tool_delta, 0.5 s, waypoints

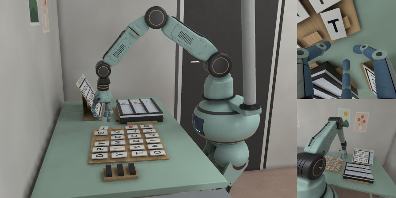R -233 475 1425, -6 99 11, -70 -12 71, 46, tips 0 -45 146, 21 12 147, -21 12 147. Base. Camera 541, 0 26 97, 100 0 0

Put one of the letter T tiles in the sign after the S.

R528479498508507434501t500499501i500500500m500500500 B500500500
